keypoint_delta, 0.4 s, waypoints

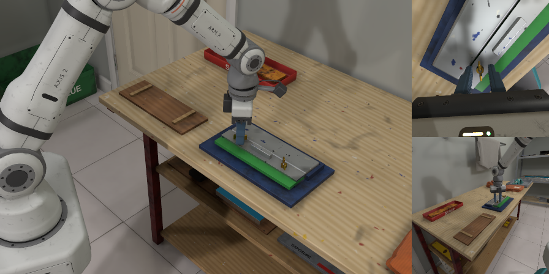R 91 772 996, 0 100 0, -8 0 -100, 28. Base. Camera 1586, 0 62 79, 100 -1 0

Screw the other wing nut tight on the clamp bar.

R500503500498500473502500529 B500500500
